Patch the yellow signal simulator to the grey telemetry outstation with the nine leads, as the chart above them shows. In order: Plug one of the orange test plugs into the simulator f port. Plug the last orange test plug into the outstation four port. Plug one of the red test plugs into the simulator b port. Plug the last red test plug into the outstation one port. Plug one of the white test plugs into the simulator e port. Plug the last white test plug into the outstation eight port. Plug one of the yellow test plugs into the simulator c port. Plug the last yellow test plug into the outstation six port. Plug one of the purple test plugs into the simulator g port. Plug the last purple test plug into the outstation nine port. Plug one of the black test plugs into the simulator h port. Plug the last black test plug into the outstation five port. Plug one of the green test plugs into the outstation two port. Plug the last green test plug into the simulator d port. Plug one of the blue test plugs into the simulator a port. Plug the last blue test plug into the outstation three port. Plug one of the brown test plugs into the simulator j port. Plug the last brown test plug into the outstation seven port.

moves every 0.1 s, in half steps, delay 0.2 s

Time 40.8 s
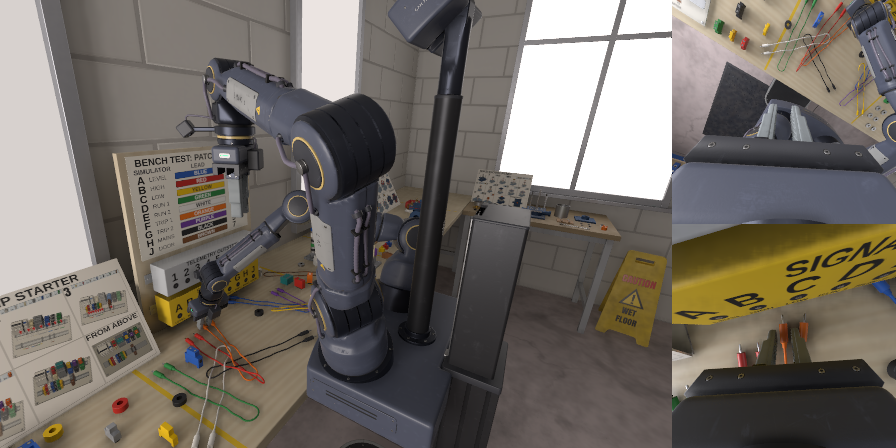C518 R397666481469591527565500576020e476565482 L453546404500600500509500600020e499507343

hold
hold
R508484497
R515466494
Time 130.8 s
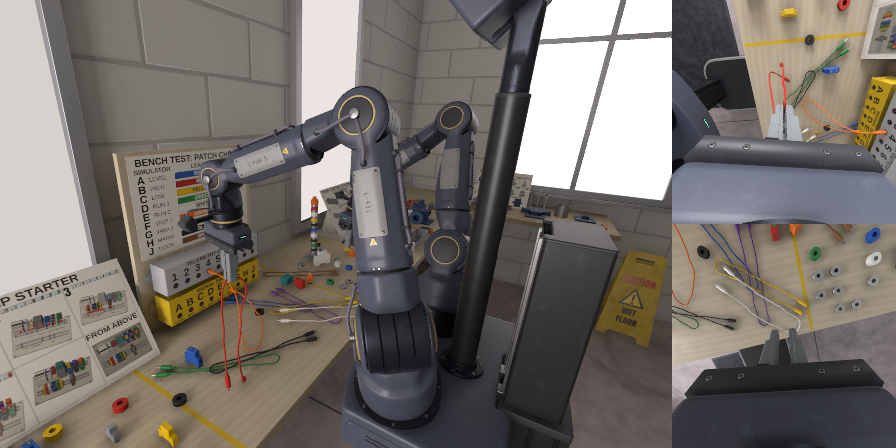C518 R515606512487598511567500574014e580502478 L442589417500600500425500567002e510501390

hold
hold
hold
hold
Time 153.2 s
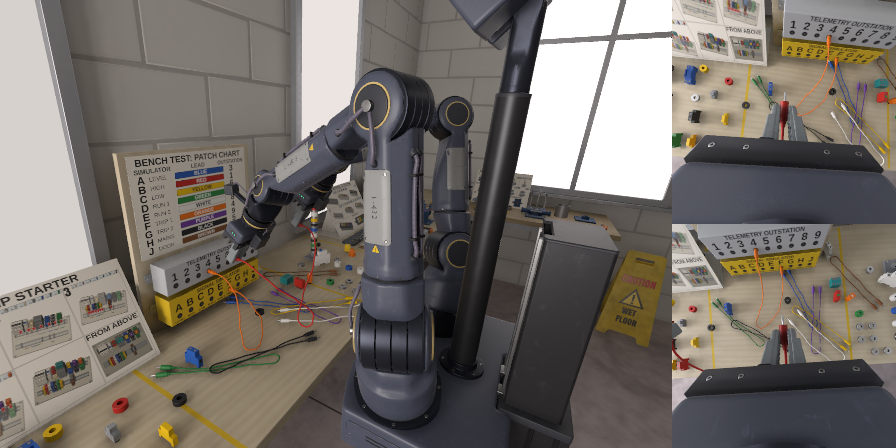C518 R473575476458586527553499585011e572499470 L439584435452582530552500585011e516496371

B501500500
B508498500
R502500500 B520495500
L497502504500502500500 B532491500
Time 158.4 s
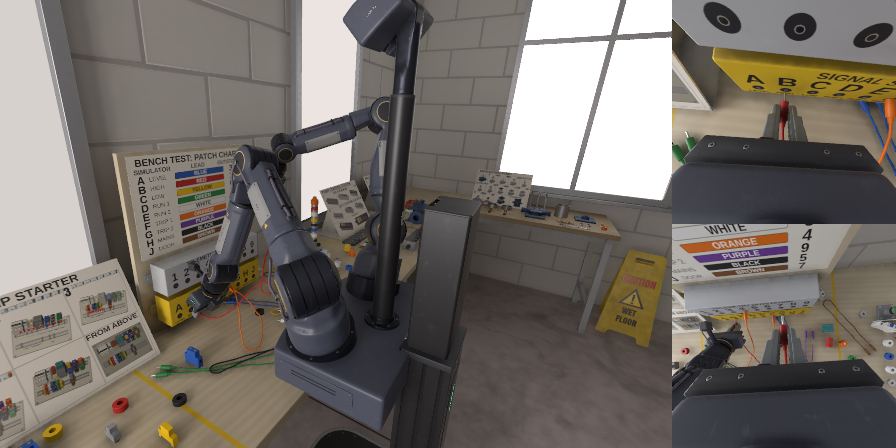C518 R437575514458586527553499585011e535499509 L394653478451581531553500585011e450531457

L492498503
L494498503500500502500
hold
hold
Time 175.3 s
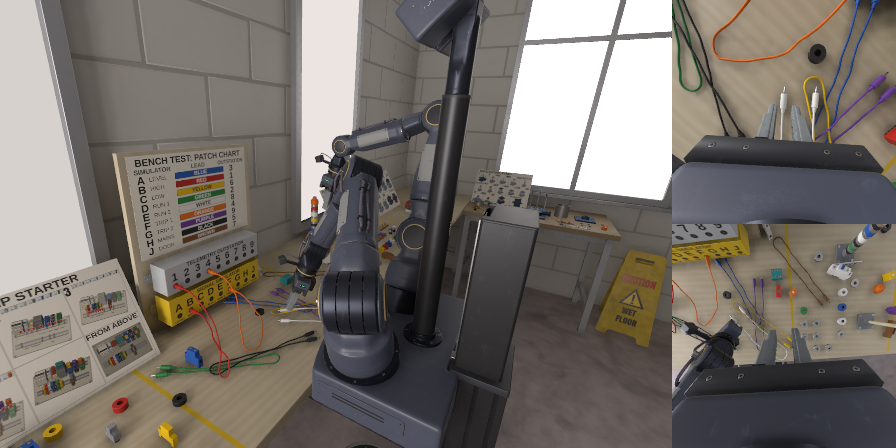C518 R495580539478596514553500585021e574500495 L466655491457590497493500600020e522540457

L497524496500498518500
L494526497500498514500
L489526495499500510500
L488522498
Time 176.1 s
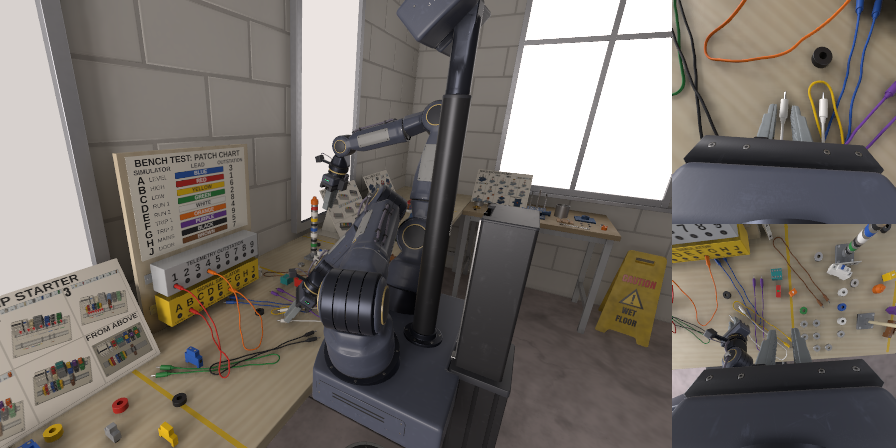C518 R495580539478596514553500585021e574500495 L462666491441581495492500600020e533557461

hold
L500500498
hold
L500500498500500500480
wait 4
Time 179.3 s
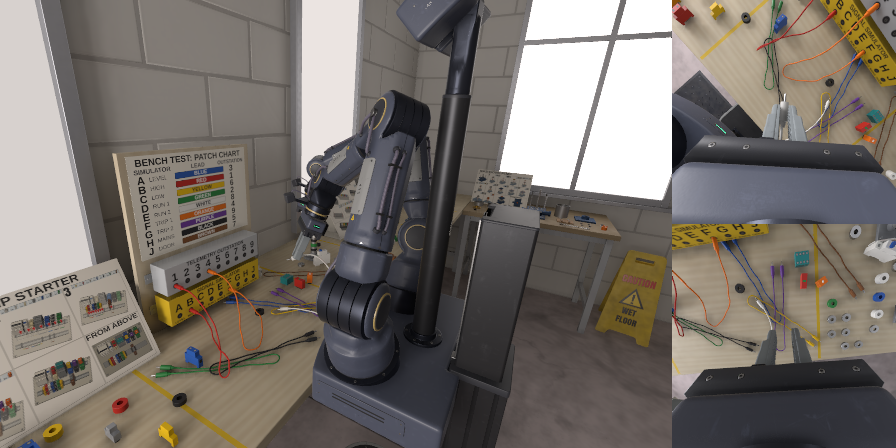C518 R474603516489599508557500582021e547503502 L475595459466594492475499597011e524499403

R457572447495504495500 L506500481
R467580460496504497500
R478590473498502498500
R490598483498500498500
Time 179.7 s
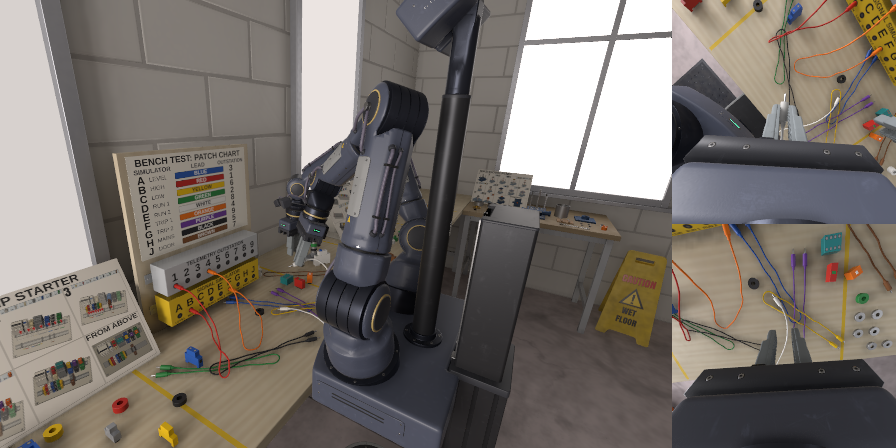C518 R465619505494600505559500580021e528509502 L476596454469595492474500596011e522498399

R497596492
R500592498
R502578500
R502566498
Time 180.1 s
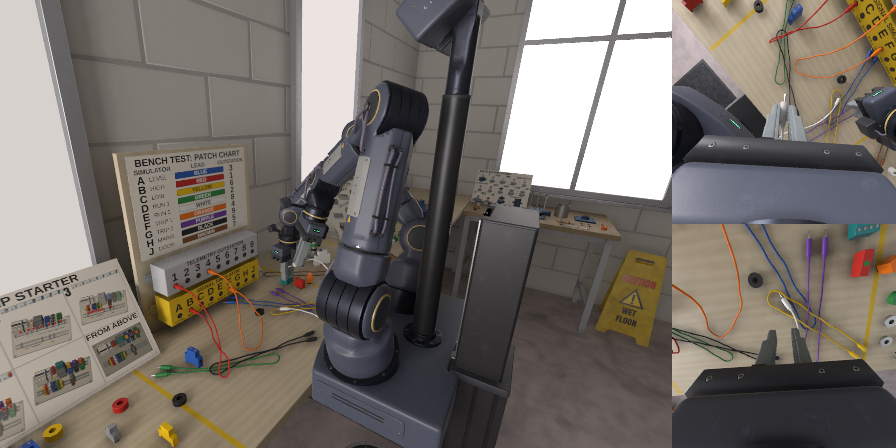C518 R463640503495600504559500580021e513519503 L476596454469595492474500596011e523498399

R502548498
R502532500
R502516500
hold
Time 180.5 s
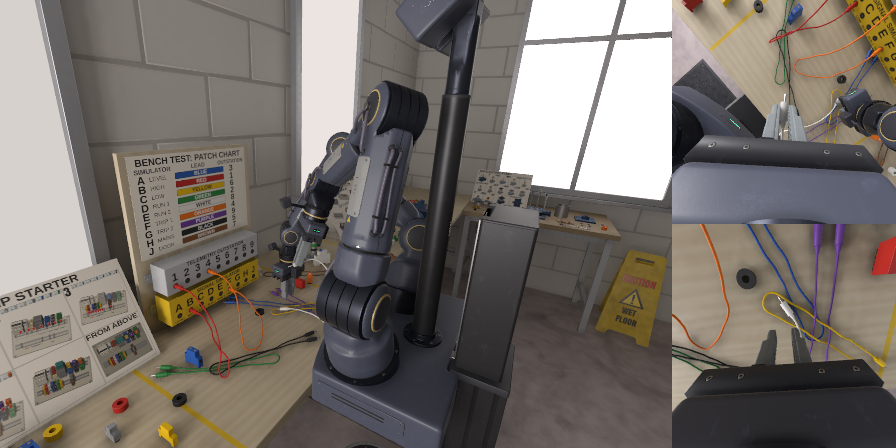C518 R463652503495600504559500580021e506526503 L476596454469595492474500596011e523498399

hold
hold
hold
hold
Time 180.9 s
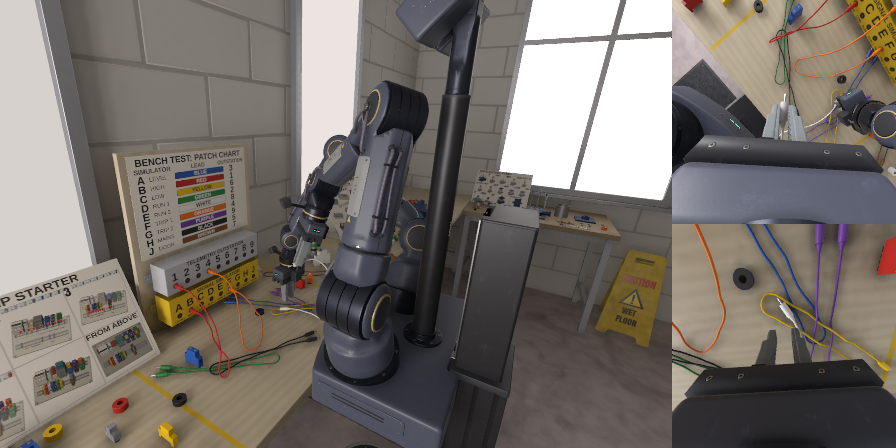C518 R463653503495600504559500580021e505526503 L476596454469595492474500596011e523498399

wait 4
R502498500
hold
hold
hold
R518508498500498498491
R536516497497494496500
R544520496497492496500
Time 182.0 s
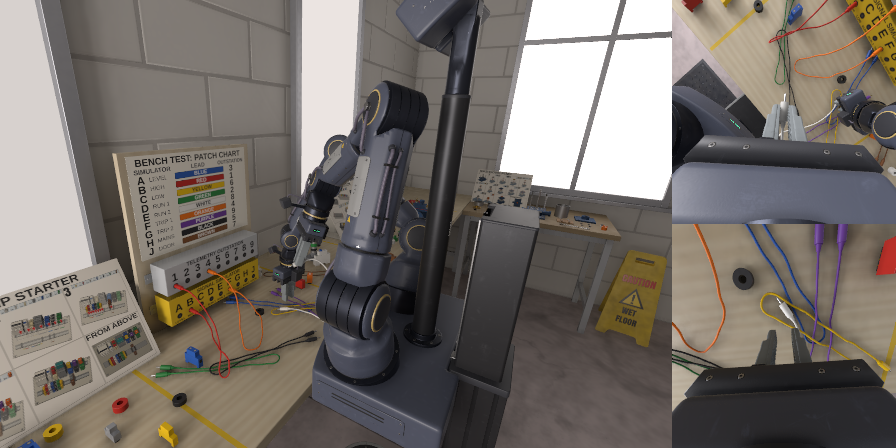C518 R464653503495600504559500581021e505526503 L476596454469595492474500596011e523498399

R542518497497494496500
R540520497497494496500
R536520497497494496500
R526522497499496496500
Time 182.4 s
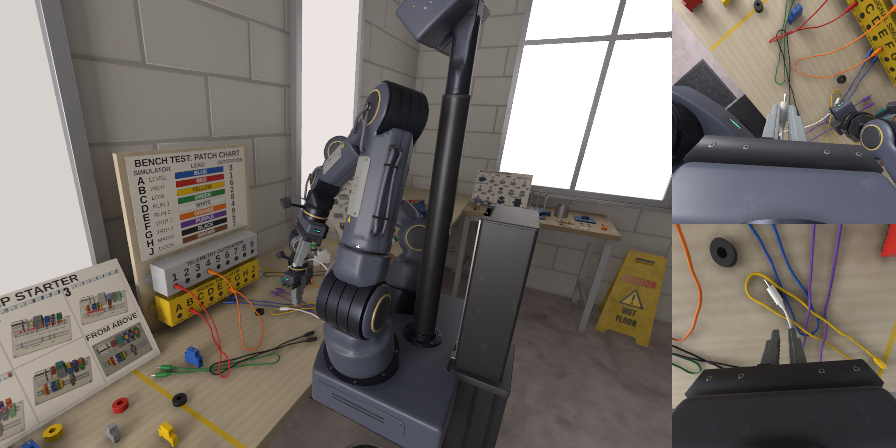C518 R474658503498600501555500584012e505527505 L476596454469595492474500596011e523498399

R518524498500498498500
R510524497
R506522499
R502518500
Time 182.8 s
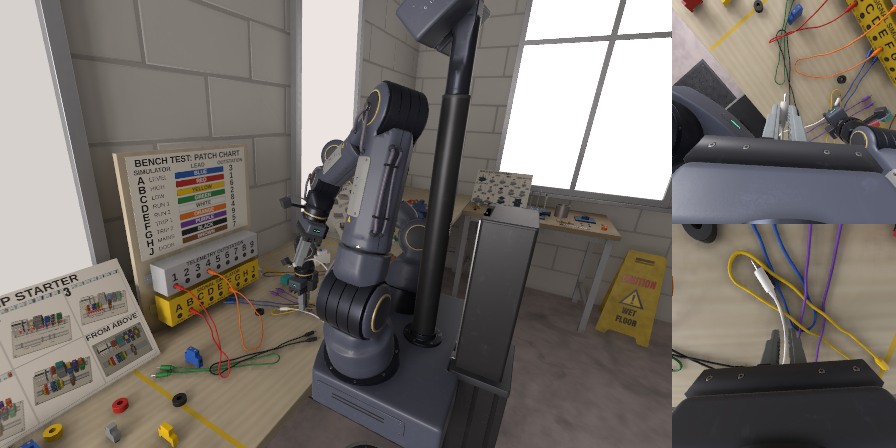C518 R478663502499600500553500585012e503530506 L476596454469595492474500596011e523498399

R502514498
R502508498
hold
hold
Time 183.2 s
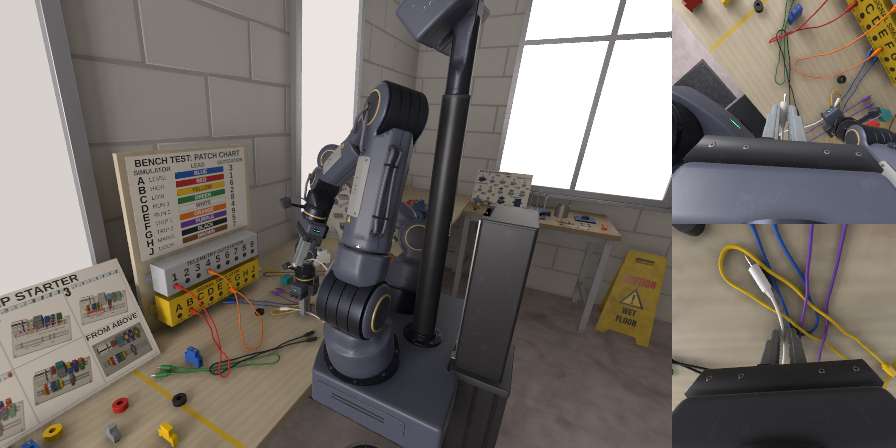C518 R478667502499600500553500585012e501533505 L476596454469595492474500596011e523498399

hold
R500498498500500498488
hold
hold
hold
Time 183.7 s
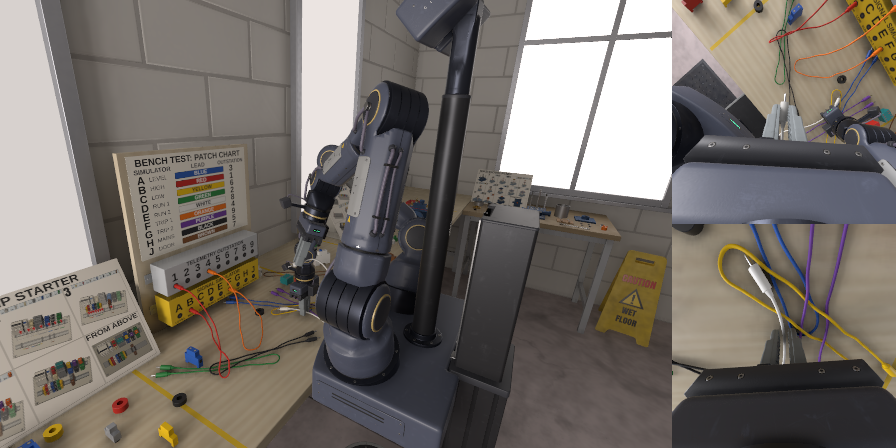C518 R478667502500600500553500585012e501533506 L476596454469595492474500596011e523498399

hold
hold
R501488496
R501470492
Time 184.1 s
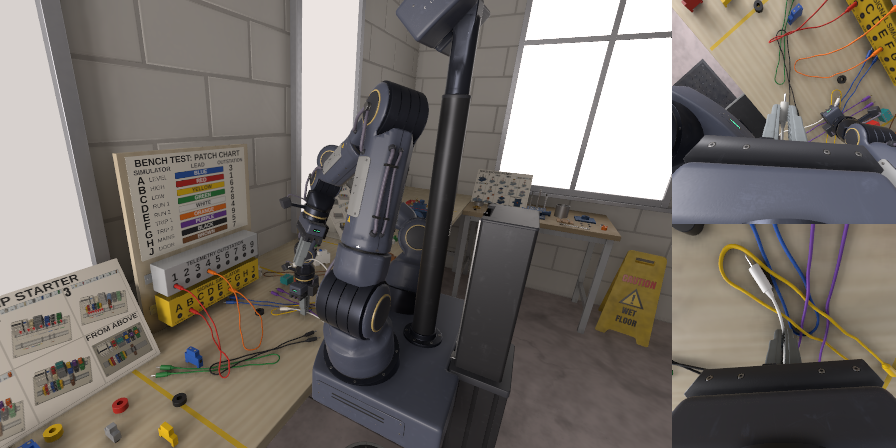C518 R478667502500600500553500585003e501533506 L476596454469595492474500596011e523498399

R501462480500498500500
R502470466
R500482454
R499492450
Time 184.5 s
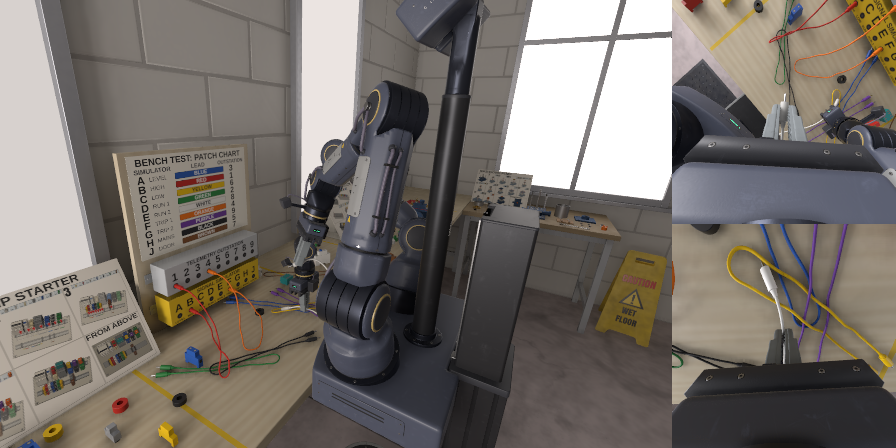C518 R478660497500600500552500585003e503528503 L476596454469595492474500596011e523498399

R502506451
R503522459
R500532472498500500500
R500532482 L502500500
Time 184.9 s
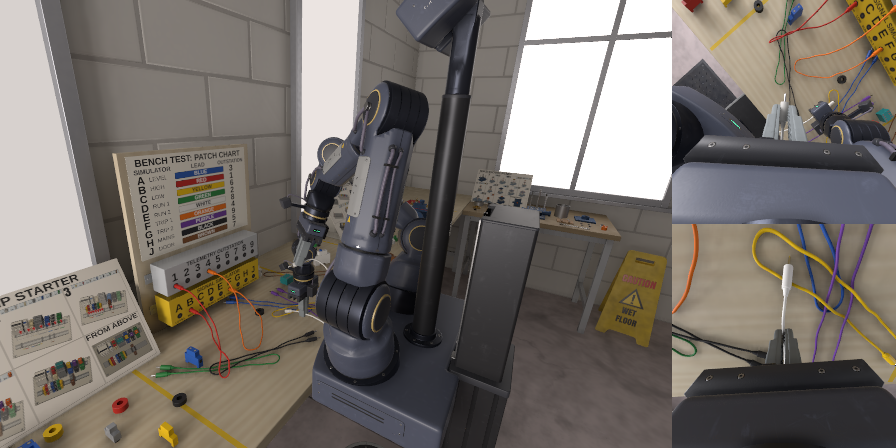C518 R478662488501600500552499585003e499528494 L476596454469595492474500596011e523498399

R501522492
hold
R502502500
hold
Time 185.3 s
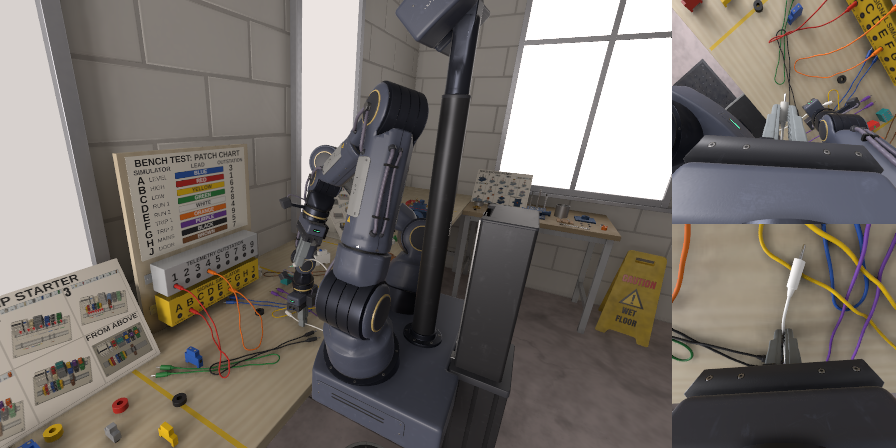C518 R478667486500600499552500585003e495532492 L476596455469595492474500596011e523498400

hold
R500498498500500500517 L502498498
hold
R502498500
hold
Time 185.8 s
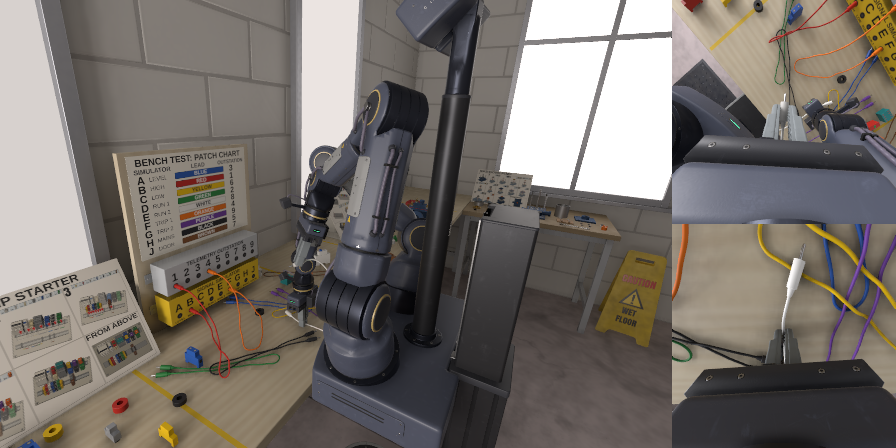C518 R478667486500600499552500585003e495532492 L476596454469595492474500596011e523498399

hold
R500486498
R496464501502498500500
R486456504502488502500e530470516
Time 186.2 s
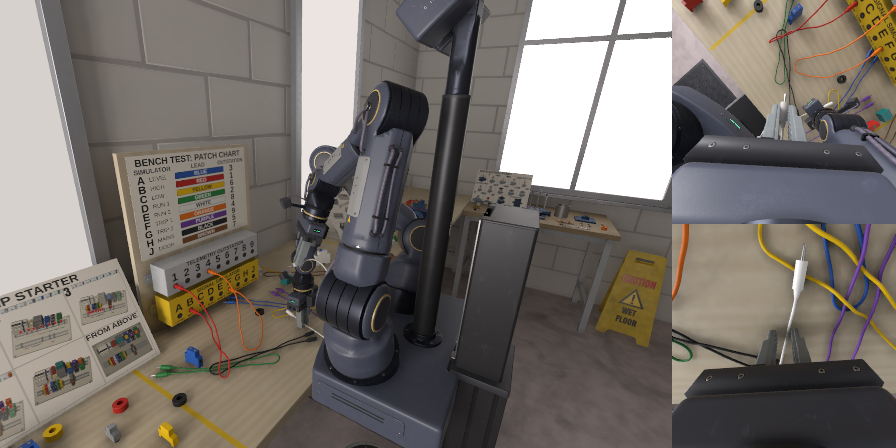C518 R478667486500600499552500585020e496531492 L476596454469595492474500596011e523498399

R469460508503478504500e527480525
R459468513503472506500
R457472512503470506500
R463476509503472506500
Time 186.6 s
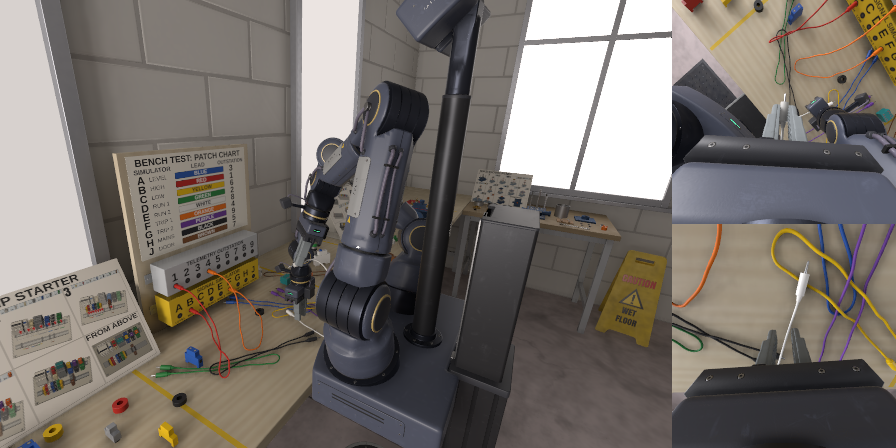C518 R472657488498600501540500592020e501526496 L476596454469595492474500596011e523498399

R467480508501476506500
R477486507501482504500
R482490504500488502500
R490494501500494502500
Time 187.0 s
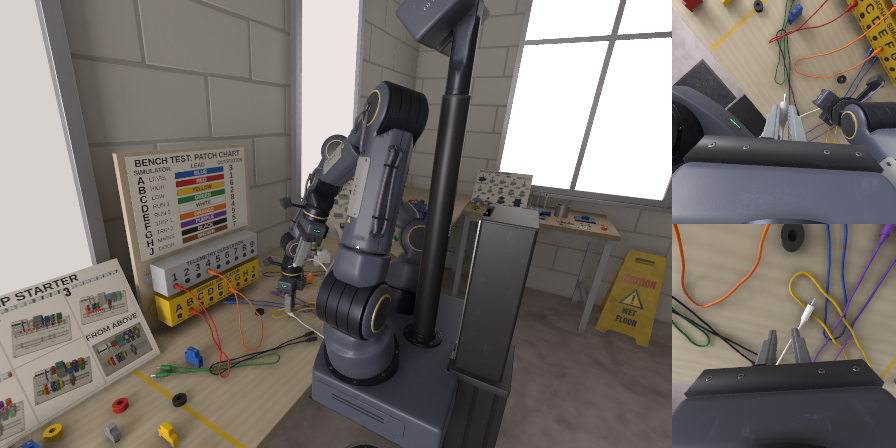C518 R465653490494600501523500597020e504526500 L476596454469595492474500596011e523498399

hold
hold
hold
hold
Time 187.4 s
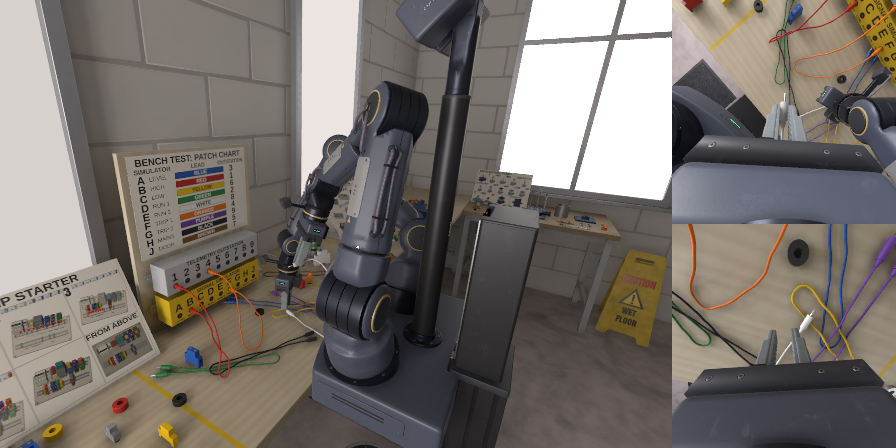C518 R463653490493600501520500598020e504526501 L476596454469595492474500596011e523498399

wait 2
R503502506500512500500
R506506513500524500500
R506508517500530500500
R507508519502532500500
R507508519502532500500
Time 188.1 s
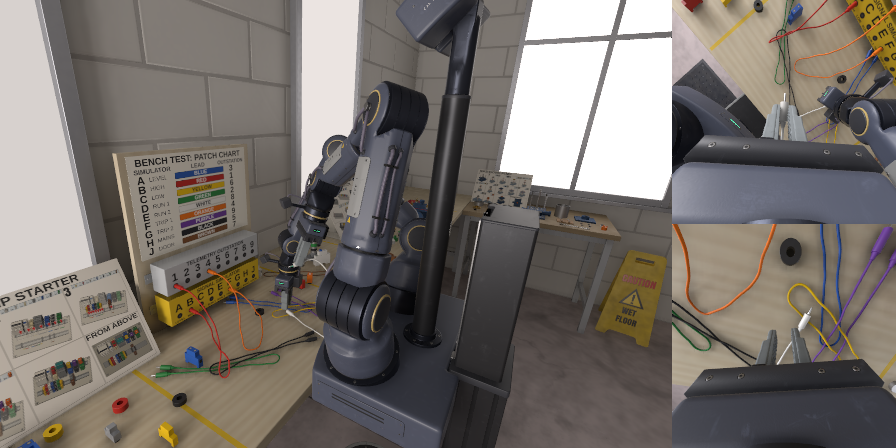C518 R463654492493600502531500595020e503526500 L476596454469595492474500596011e523498399

R508508517500530500500
R508506515500530500500
R506506515500526500500
R504512514500522500500
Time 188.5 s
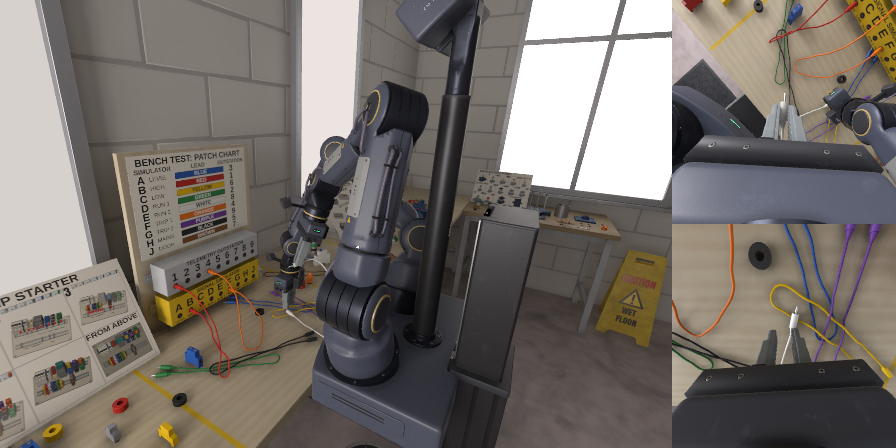C518 R465656497494600504553500585020e502527499 L476596454469595492474500596011e523498399

R504520512500518500500
R503524508500514500500
R501528504
R500528502
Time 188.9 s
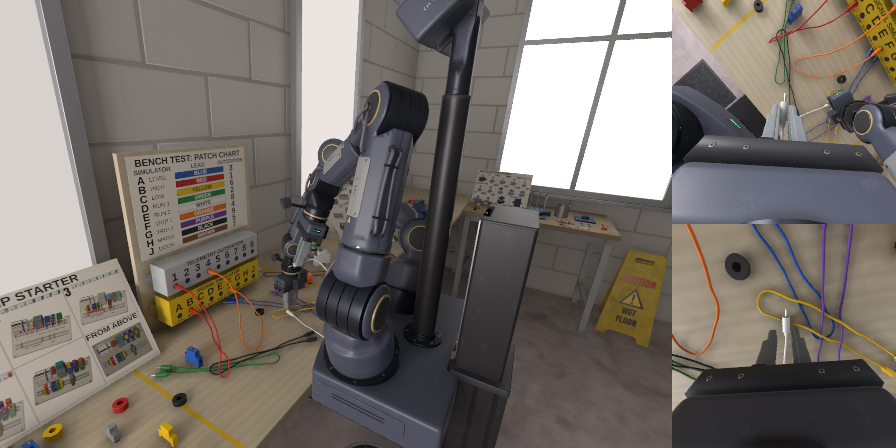C518 R466659500495600505566500575020e500530498 L476596454469595492474500596011e523498399

R500526500
R500520500
R500516500
hold
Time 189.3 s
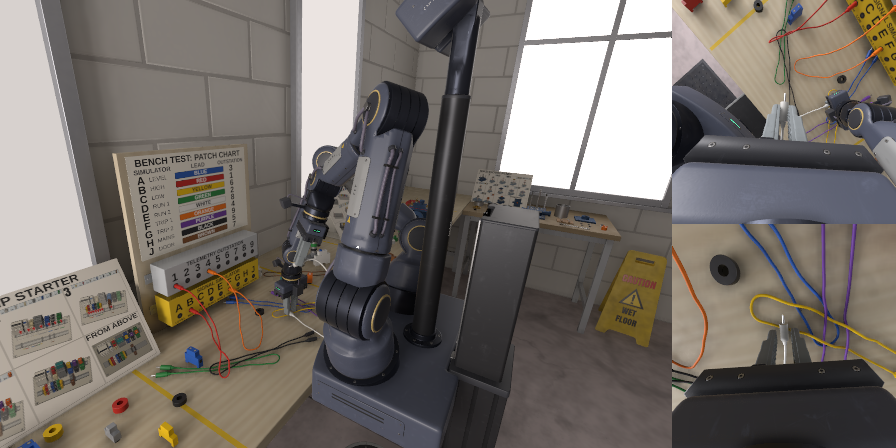C518 R465665500496600505567500574020e496534498 L476596454469595492474500596011e523498399

hold
hold
R502500498500502502480
hold
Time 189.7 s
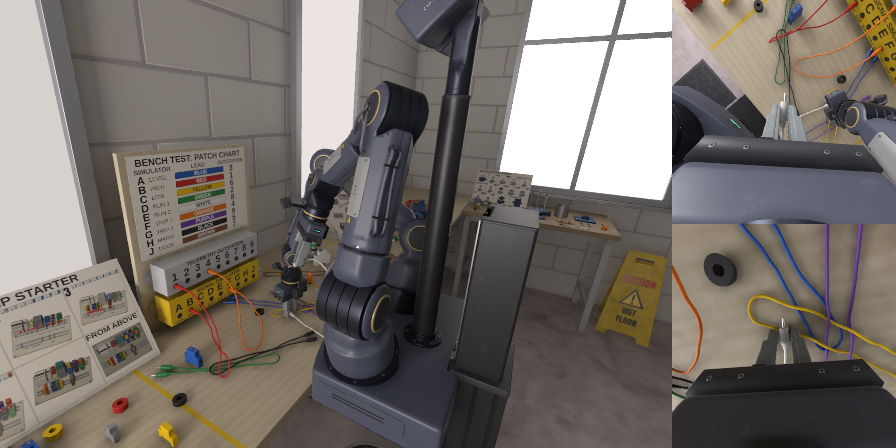C518 R465667500495600505567500574020e495535498 L476596454469595492474500596011e523498399

R502498498500500500500
hold
hold
hold
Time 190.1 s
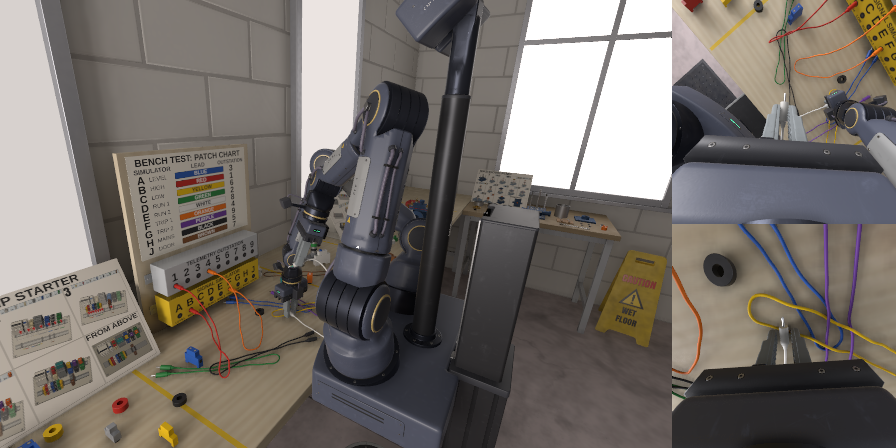C518 R465667500495600505567500574011e495535498 L476596454469595492474500596011e523498399

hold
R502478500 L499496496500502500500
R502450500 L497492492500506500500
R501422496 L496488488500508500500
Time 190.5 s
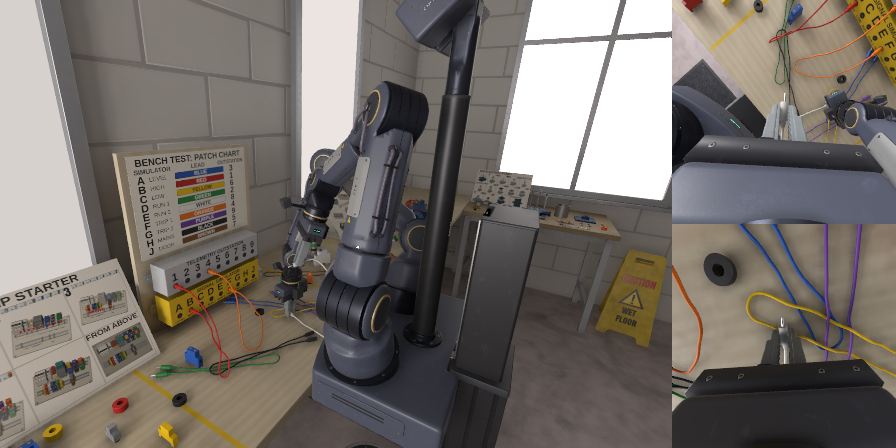C518 R465664501495600505567500574011e497533498 L476595454469595492475500597011e522498399

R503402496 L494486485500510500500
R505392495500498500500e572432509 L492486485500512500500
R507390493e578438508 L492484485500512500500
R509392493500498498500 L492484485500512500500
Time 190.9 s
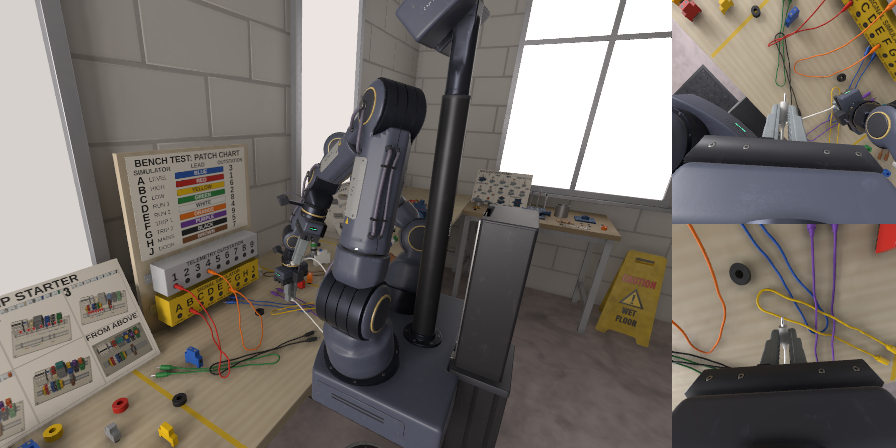C518 R466645500494600505567500575012e510519499 L474593452469595494482500598011e520496394

R509392491500496498500 L492484483500512500500
R509392491500496500500 L492484483500512500500
R511392491 L492484485500510500500
R509390493500496500500 L488484487500512502500
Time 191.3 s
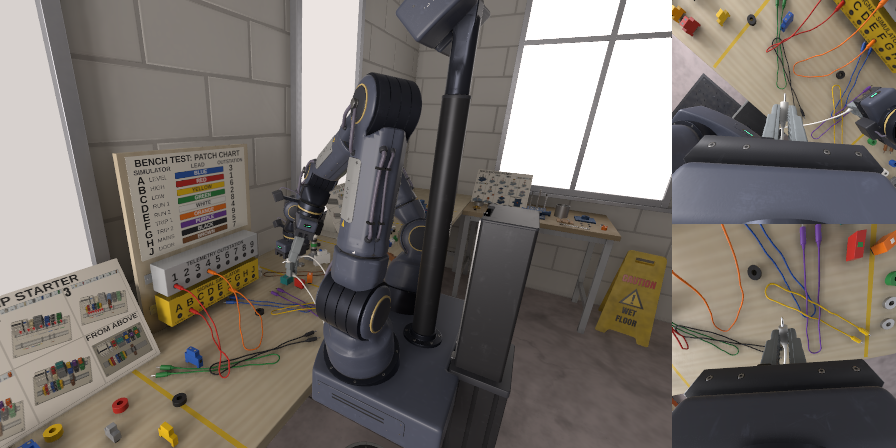C518 R468618498494600505565500576011e527508498 L472589448469595498492500600011e515496386

R508390497502496502500 L485486492500514502500
R500396514505496505500 L469494510501518504500
R492400531507494509500 L452500533501522508500
R484424550509494511500 L439510556502526512500
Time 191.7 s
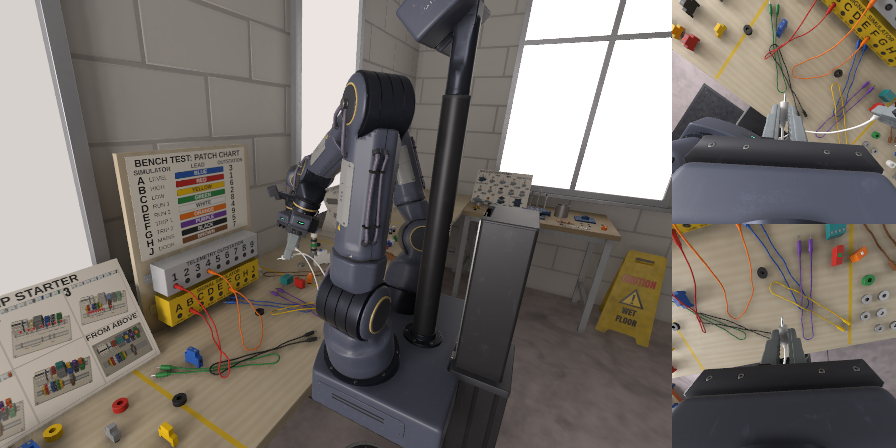C518 R469597499492599506563500578011e542502496 L468587448467595501502500600011e512495383

R478450563512494515500 L431516574502526514500
R475466572512494517500 L426522580502526514500
R473472570514494518500 L426522582504526514500
R473474568514496518500 L428522582506526515500
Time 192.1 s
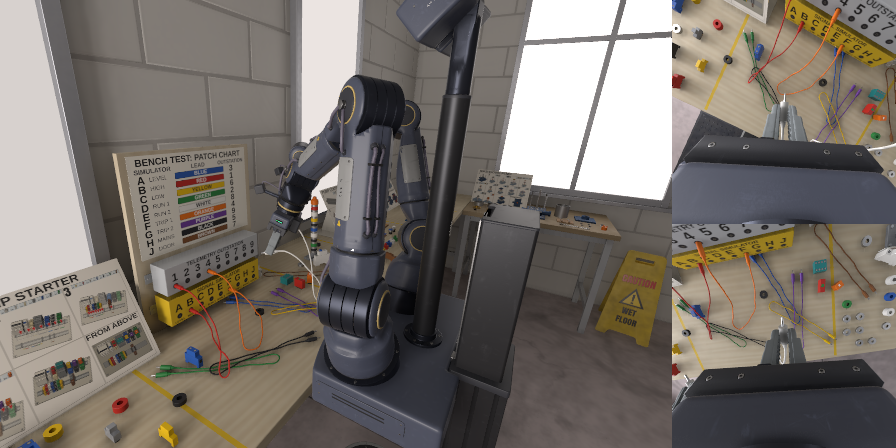C518 R464585512481597513559500581011e548501497 L453591463460591508521501598011e510497400

R474472566513496519500 L428522582508526515500
R475472568513494519500 L428524582508526513500
R474472564513494519500 L432528579508524513500
R477474555510496517500 L439544571508522511500
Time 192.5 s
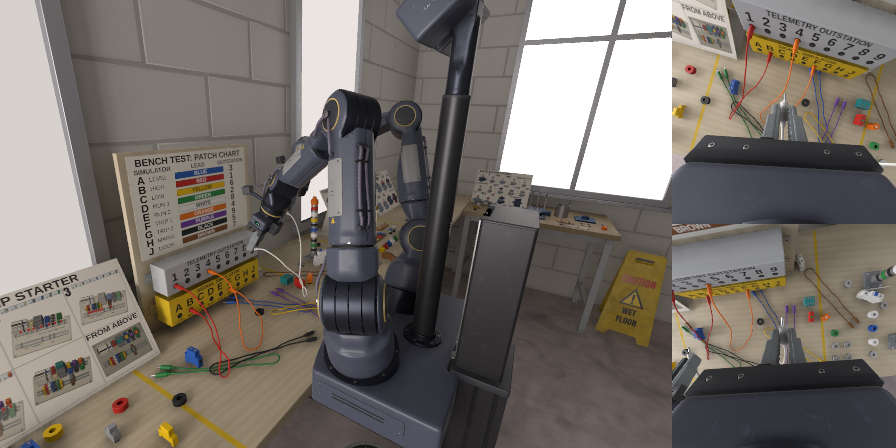C518 R458579528468592521555500583011e550502499 L436596481453586520540500592011e502502416

R482478547510498513500 L445564560505518509500
R488486530507498509500 L461582541505512505500
R494492515 L475596527504508503500
R499494504 L484604516
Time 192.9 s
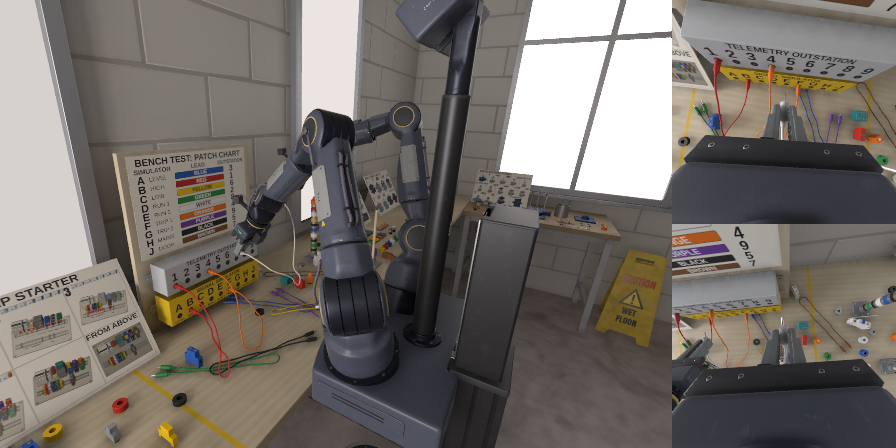C518 R453575538458587526553500585011e550502501 L424610494451582529551500586011e492512431

R500496500 L489606508
L487602508
L479600511
L474586516
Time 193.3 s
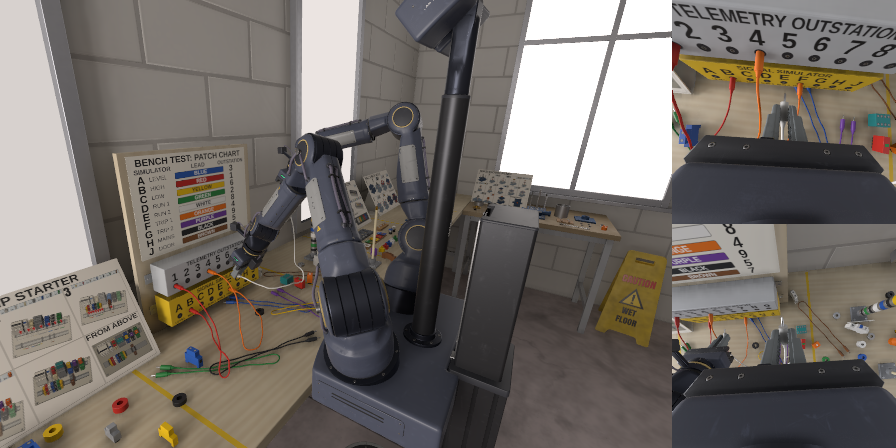C518 R453574539458587527553500585011e550502501 L420636498451582531553500585011e488526446

L472570516
L477552511
L487534506
L494518503
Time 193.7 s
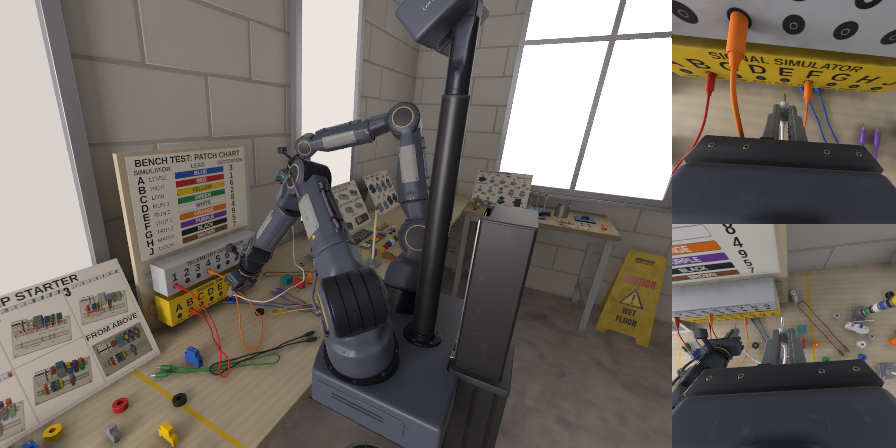C518 R453574539458587527553500585011e550502501 L415650501451582531553500585011e482540453

hold
hold
hold
hold
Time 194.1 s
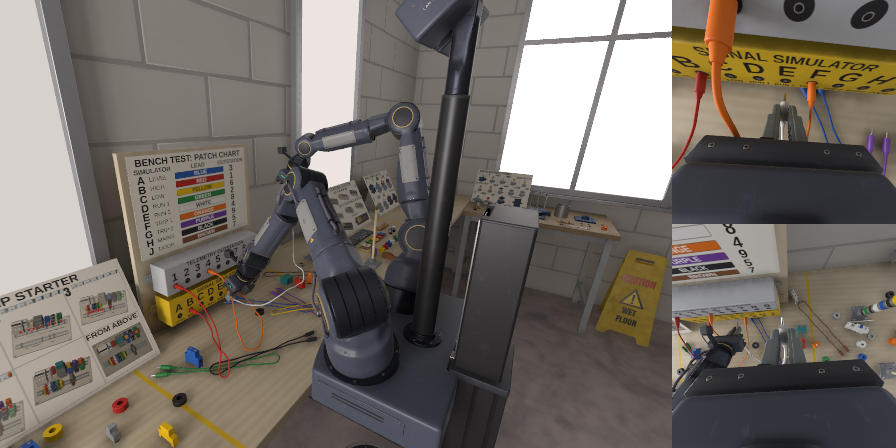C518 R453574539458587527553500585011e550502501 L414652502451582531553500585011e481543454

hold
hold
hold
L500498498
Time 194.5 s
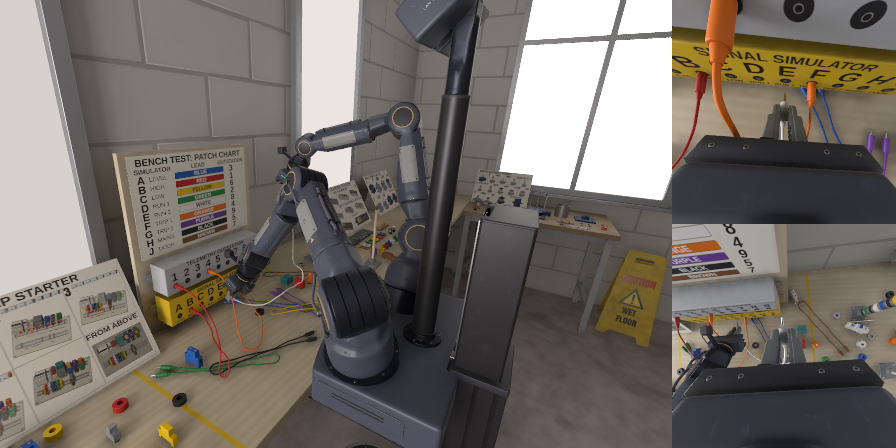C518 R453574539458587527553500585011e550502501 L414652502451582531553500585011e481543454

L494496501
L487496506498500500500
L485496506
L488498504
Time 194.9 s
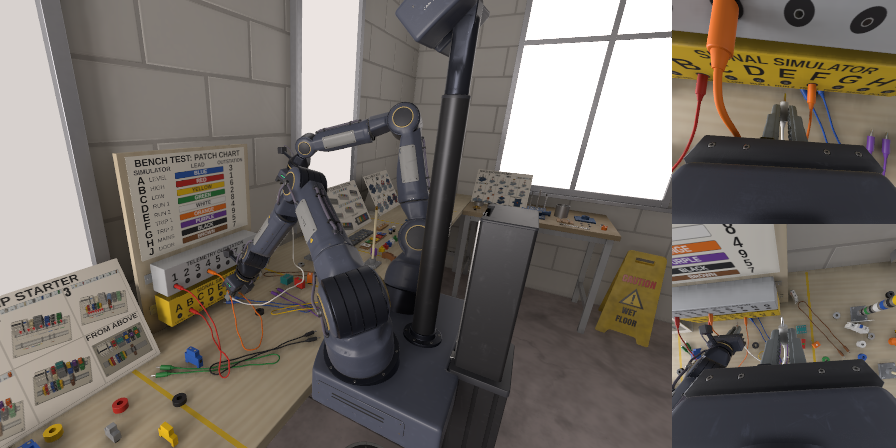C518 R453574539458587527553500585011e550502501 L412652503451582530553501585011e480543454

L491498505
L491498505
L490498503500500498500
L492498501
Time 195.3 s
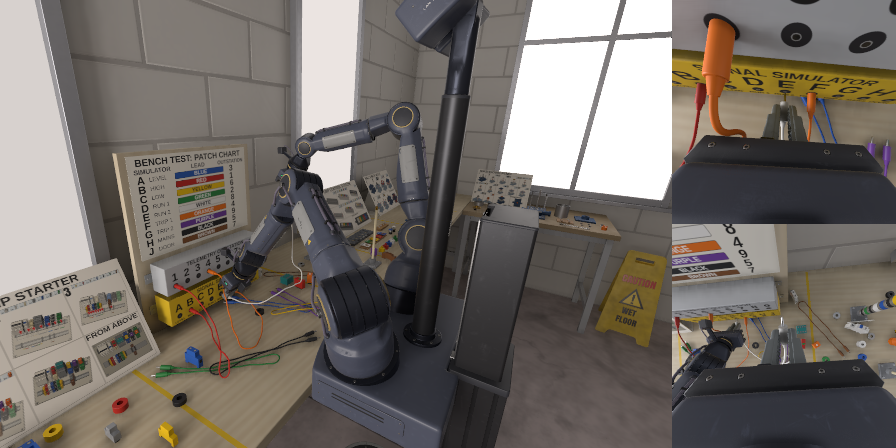C518 R453574539458587527553500585011e550502501 L410652504451582530553500585011e478544454

hold
hold
hold
L492498503
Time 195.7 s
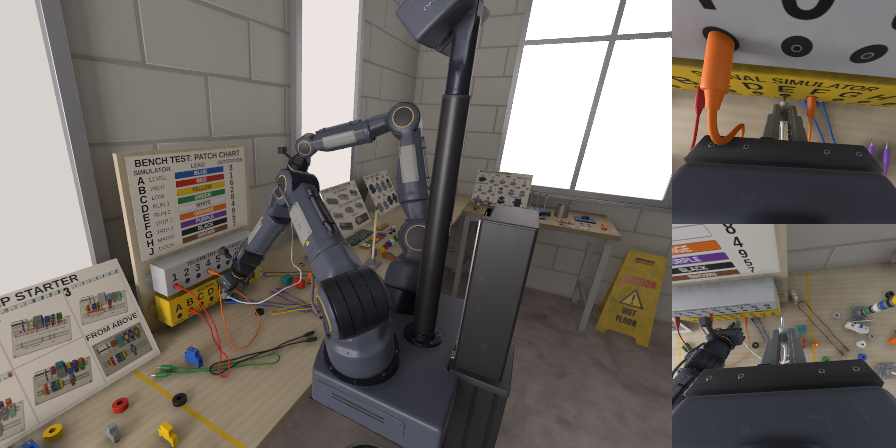C518 R453574539458587527553500585011e550502501 L409652505452582530553500585011e476544453

L485498508
L483498508
L481496511
L476496513
L474496516
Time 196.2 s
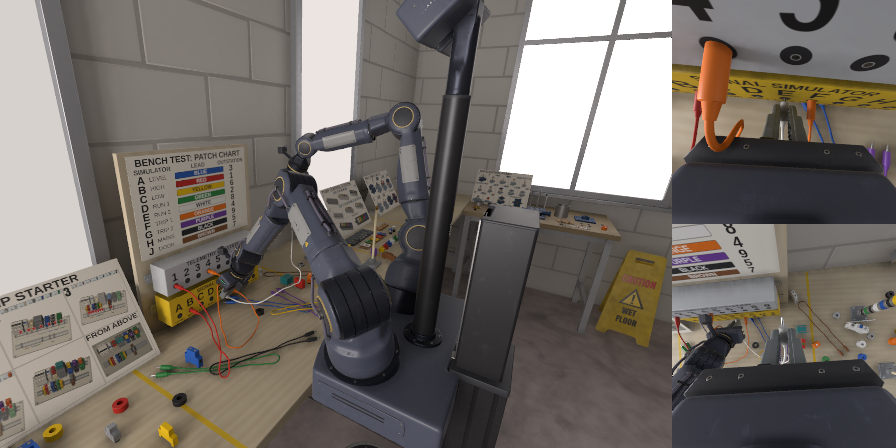C518 R453574539458587527553500585011e550502501 L408652505453583529552501585011e474545452

L474496516
L476496513
L492496503
L502496498
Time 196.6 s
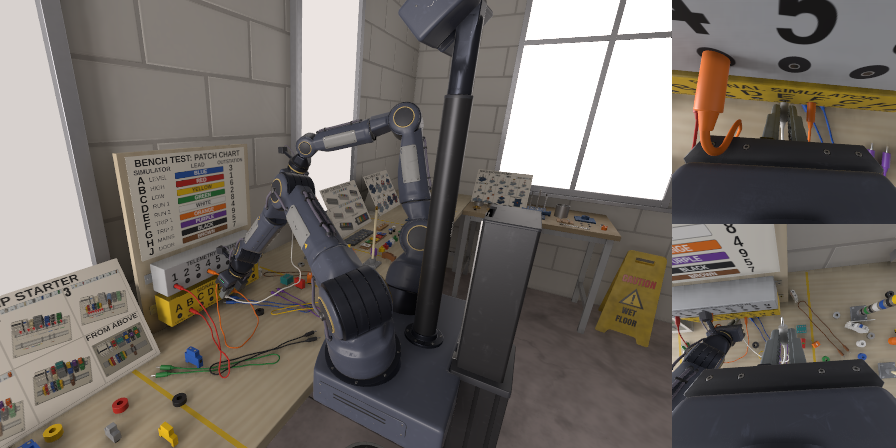C518 R453574539458587527553500585011e550502501 L407652506452583528552501585011e473546452

L503496496
hold
hold
hold
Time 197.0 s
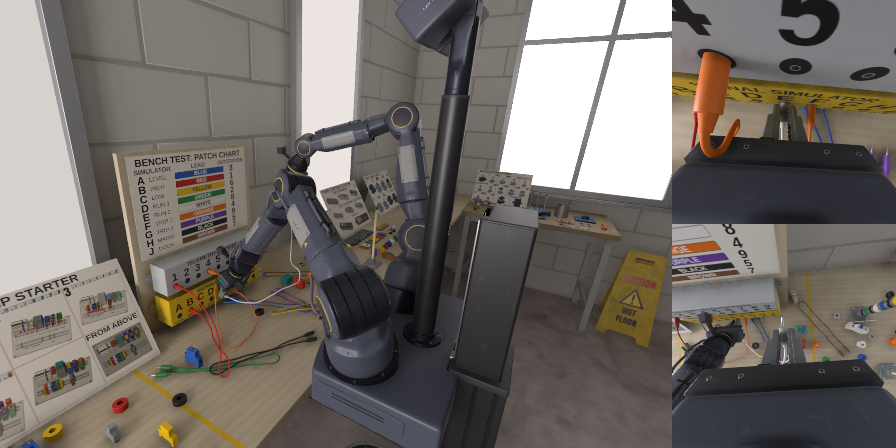C518 R453575540458587527553500585011e550502501 L407652506452582530552500585011e474546453

L503496496500500502510
hold
hold
hold
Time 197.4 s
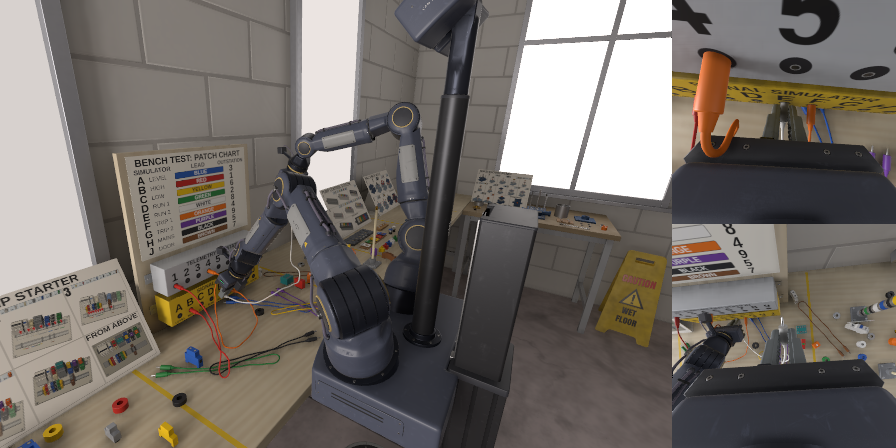C518 R453574539458587527553500585011e550502501 L407652506451582530552501585011e475546453

L502494498
L511476492
R499500496 L523452487
R494510487497500494500 L526422484500500498500
